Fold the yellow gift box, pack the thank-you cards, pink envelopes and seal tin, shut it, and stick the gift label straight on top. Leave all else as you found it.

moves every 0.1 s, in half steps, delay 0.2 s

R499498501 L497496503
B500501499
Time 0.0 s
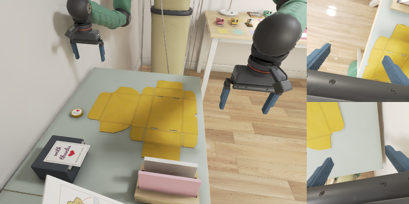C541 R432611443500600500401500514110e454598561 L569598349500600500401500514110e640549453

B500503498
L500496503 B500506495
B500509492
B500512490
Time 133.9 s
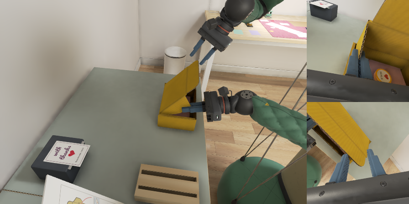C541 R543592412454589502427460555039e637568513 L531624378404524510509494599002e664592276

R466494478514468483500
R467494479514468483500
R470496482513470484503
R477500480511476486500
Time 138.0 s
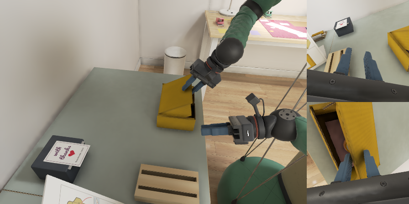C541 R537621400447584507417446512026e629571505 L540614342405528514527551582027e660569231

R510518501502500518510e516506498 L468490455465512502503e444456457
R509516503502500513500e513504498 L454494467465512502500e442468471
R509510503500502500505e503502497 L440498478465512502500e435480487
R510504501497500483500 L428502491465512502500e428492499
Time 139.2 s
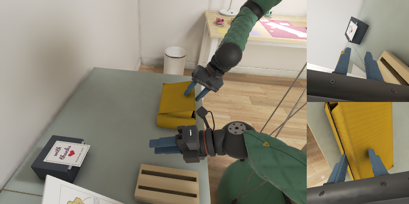C541 R543628399459591506410459513044e628571505 L501614327408536514537592511030e621555222

R511506500494500466505 L401534507489502511500e450536563
R511508500494500466500 L407538507496500513500e458542571
R510508501494502466500 L419536508502500513500e467540571
R508508500495500468500 L438528506503500511500
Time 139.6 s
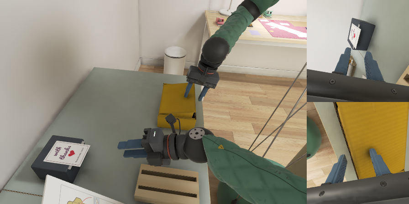C541 R544628399480598503403480513049e624570503 L481620328407533515533595497030e609560232

R506514500495500473500 L462518505
R506520500498500482500 L486506503
R504520501498500490500 L499498499
hold
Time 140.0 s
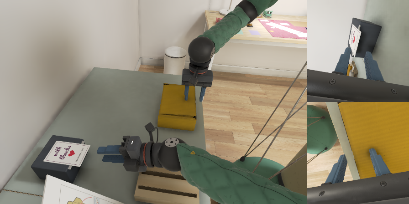C541 R546631398503600499401503514049e620571499 L465627329404525515524597497030e605566243

hold
hold
hold
hold
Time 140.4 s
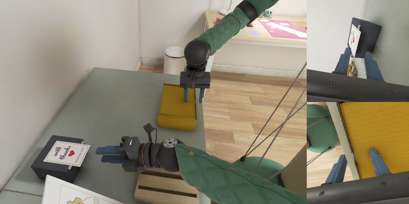C541 R546633398509600498401509514049e619571498 L464628329404525515524597497030e604566243

R503484503 L482500504501500507500
R501464507501500499493 L462504505500500514500
R490454524500500500500 L449506509500500517500
R478460546500500503481 L449504509502498516500
R467466568500500506500 L456500510502498513500
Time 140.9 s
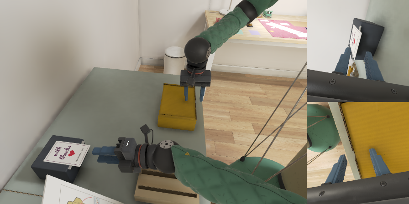C541 R546630399510600499401510514049e619570499 L460629329403520515520598498030e603569248

R461470580501500507488 L468498507500500508470
R457472587501500507500 L483496503
R454470587501500507490
R456472585501500507500
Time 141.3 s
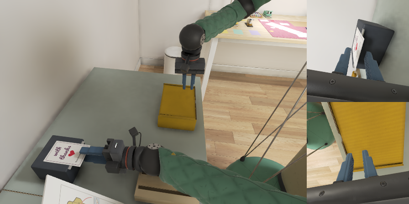C541 R539623411507600499401507514018e619565507 L450630331402511514511599499024e599572257

R459474585501500507494 L503496500500500500500
R467480568500500506500 L508482500
R477484550 L513464498
R489488526500502503500 L523450497
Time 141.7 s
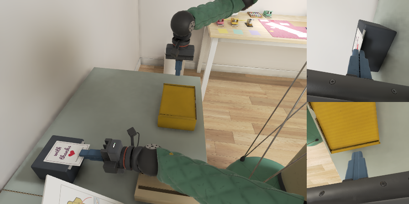C541 R530618429502600500401502514000e620558517 L449630331402510514510599498000e598572257

R497492509 L527444495e507486470
L534442494e508484466
L537440494e512484464
L535448495e512486470
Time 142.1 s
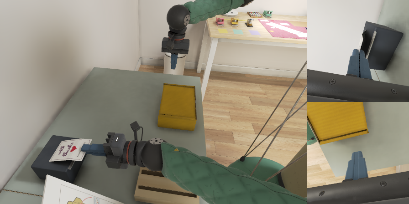C541 R526616436500600499401500515000e620555521 L453622331402511514511599498000e601570251

L531458497e508488477
L518474498
hold
hold
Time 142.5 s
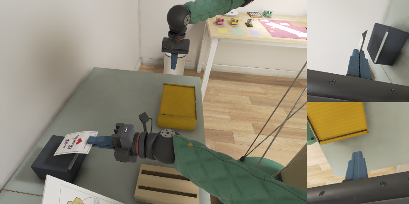C541 R526616436500600500401500515000e620555521 L460611329402511514511599498000e605566243

L501496501
L506496503
L523496520
L543498539
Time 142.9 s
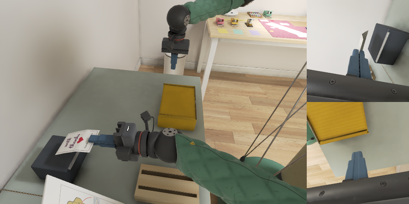C541 R526616436500600500401500515000e620555520 L460610329402511514510599498000e605566242

L564500560
L576500571
L582500580e522530532
L582502580e520530534
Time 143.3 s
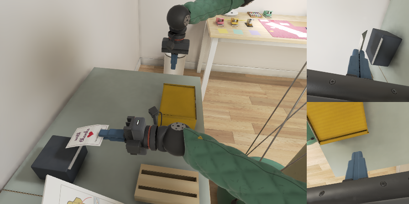C541 R526616435500600500401500515000e620555520 L468611336402511514510599498000e609568243

L579500577e523530536
L584502580e526534542
L583500575e526532542
L583502578e526534545
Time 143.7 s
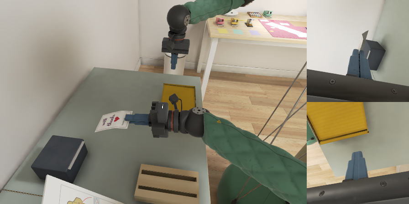C541 R526616436500600500401500515000e620555520 L484611353402511514511599498000e615574249

L582502577e526532548
L582502577e526532551
L582502577501498501500e529532553
L580500575
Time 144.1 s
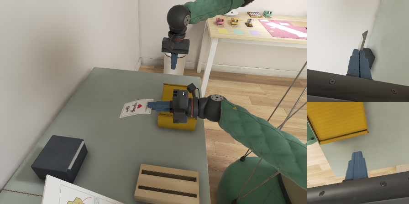C541 R526616436500600500401500515000e620555520 L501612369402511514510599498000e622581257

L582500577
R500498494 L583502575
R497502475 L583502575e529526556
R492506448500498500500 L579502574e526522556
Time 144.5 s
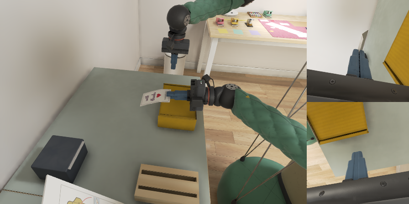C541 R526616436500600499401500515000e620555520 L518613385401510514510599499000e629587267

R486512420 L572508567e526520553
R483514405 L561520552499500499500e525516546
R485516404 L541540526499500496500
R485518410501498501500 L524554510500500494500
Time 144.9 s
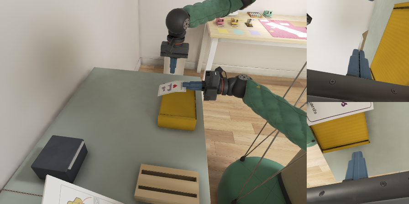C541 R524617426500600499401500514000e615558514 L534614401401510513510599499000e636592278

R489530434 L516556498500500492500
R494544460 L513546498498500490500
R498546487500500500500 L510532498498502490500
R501542496 L508526500498502490500
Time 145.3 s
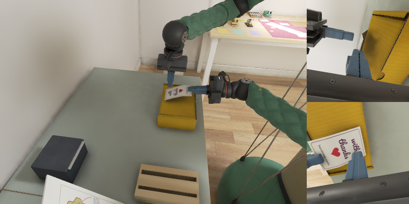C541 R521623409500600500401500513000e608564500 L540624405402514513514599498000e640594283

R503534500 L504514499
R503526500 L503502500500500497513
R501512499 L500494497
L501492499
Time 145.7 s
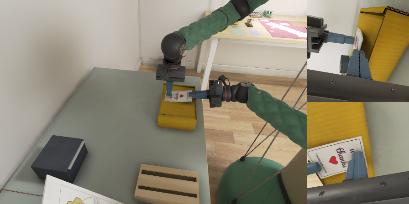C541 R521632407500600500401500513000e609566497 L542630405403520514520598497000e642594283

hold
L506496497
L530492493
L555488489e524500484
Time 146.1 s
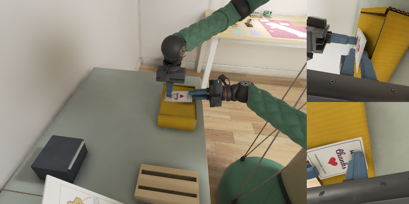C541 R521633407500600500401500513000e609566496 L541630405403520514520598497013e642594283

L564494489e527500484
L555508492e524500493
L531536494500498500500e511500506
L506554497
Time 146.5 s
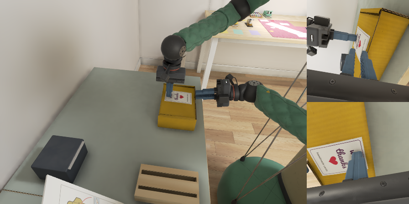C541 R521633407500600500401500513000e609566496 L549628404403521514520598497013e646594280

L486548500
L475526503
L482508502
L494500500
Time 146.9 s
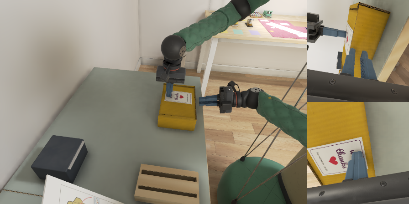C541 R521633407500600500401500513000e609566496 L553638403403521513520598497013e647594282

L501498499
hold
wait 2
R511506497
R527504495
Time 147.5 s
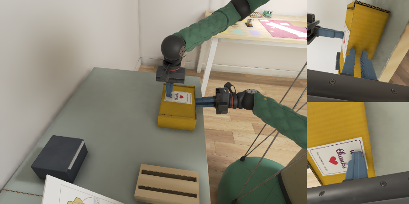C541 R521633407500600500401500513000e609566496 L550639403403521513521598497013e646594283

R545504494
R552504492
R554504491
R555504489
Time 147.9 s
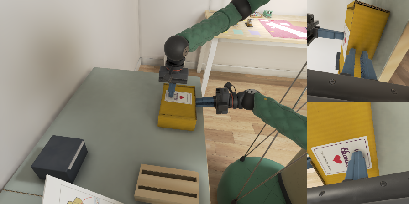C541 R524633407499600500401499513000e611567498 L550639403403521513521598497013e646594283

R554504491
R552504492
R549504492
R548504494
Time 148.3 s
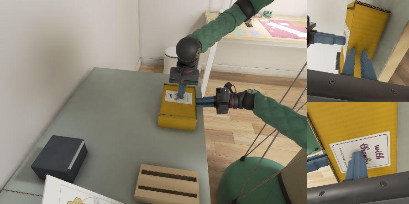C541 R535633405499600500401499513000e617568500 L551639403403521513520598497013e646594283

R537504494
hold
hold
R506502497
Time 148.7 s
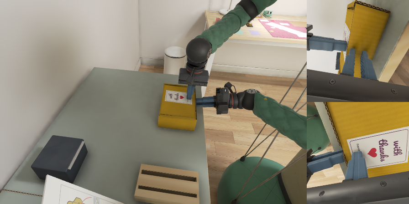C541 R543634404499600500401499513000e622569502 L550639403403521513520598497013e646594283

hold
R506488497 L511494497
R506460500 L531488491
R504438513500500500510 L545474477500500500517
R510432535 L542454457
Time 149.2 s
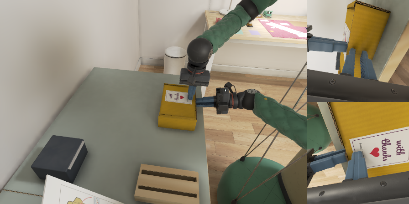C541 R544633404500600500401500513000e622569503 L551639403403521513520598497013e647594282

R518438562500500500517 L533438437501500501535
R521448585 L527428429e512474422
R525458597501500499515 L523434433499500501510
R527460602 L516446446
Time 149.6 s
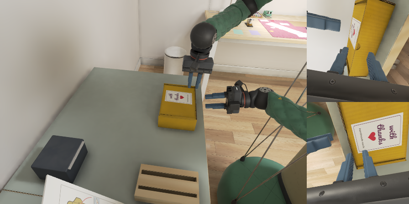C541 R545622409499600500401499513020e624565511 L558632397403521513521598497040e653591272

R528460600499500499514 L512464464
R527460602 L505482483501498501500
R525464592500500500508
R519470572
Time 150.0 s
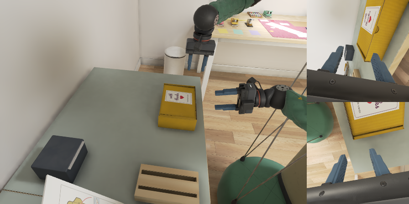C541 R551612432500600500401500513052e633554527 L563620385403521513521598497060e655587260

R513480544
R506488517
L501498496
hold
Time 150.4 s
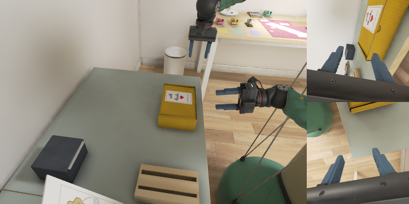C541 R555607448500600499401500513060e641545539 L563619384403520513520598497060e655586260

R501498499
hold
hold
hold
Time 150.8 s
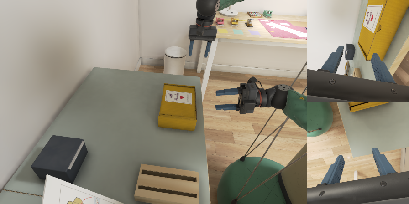C541 R555606448500600500401500513060e641544539 L563619384403520513520598497060e655586259

hold
hold
hold
hold
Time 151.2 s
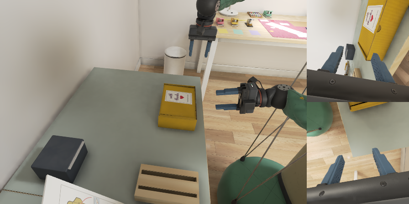C541 R555606448500600500401500513060e641544539 L563619384403520513520598497060e655586259

hold
hold
hold
hold
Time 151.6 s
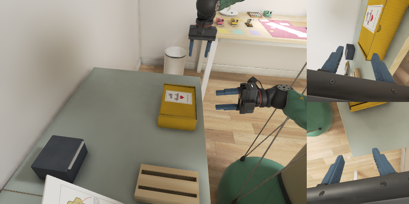C541 R555606448500600500401500513060e641544539 L563619384403520513520598497060e655586259

hold
hold
hold
hold
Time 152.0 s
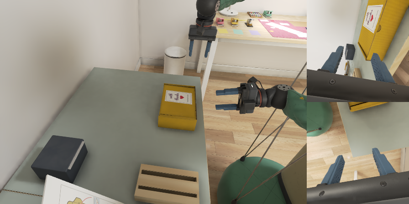C541 R555606448500600500401500513060e641544539 L563619384403520513520598497060e655586259

done
